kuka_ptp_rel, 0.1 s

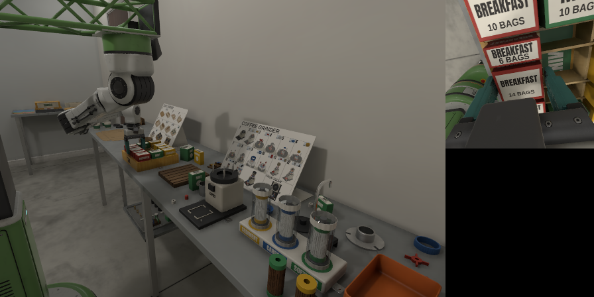R joints -121 66 85 87 -66 -93 -54, 469 482 75, 0 0 -100, 100 0 0, 75. Torso joints 442. Base. Camera 75 -808 483, 59 75 -30, 79 -62 1

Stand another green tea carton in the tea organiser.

PTP_REL {A1 0.45, A2 0.76, A3 -0.81, A4 0.81, A5 -0.78, A6 -1.14, A7 0.06}
GRIP(72.0)
